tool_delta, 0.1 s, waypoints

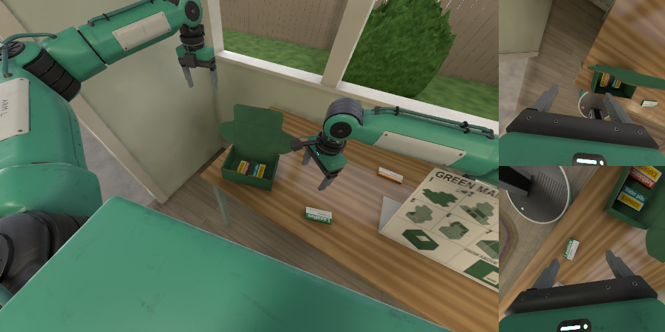R 206 433 303, 1 100 0, -30 0 95, 91. L -170 305 611, 1 100 0, 96 -1 -29, 90. Base. Camera 685, 0 79 61, 100 0 0

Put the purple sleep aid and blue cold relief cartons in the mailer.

R496500502500501501500 L502504500500500501500 B527468451
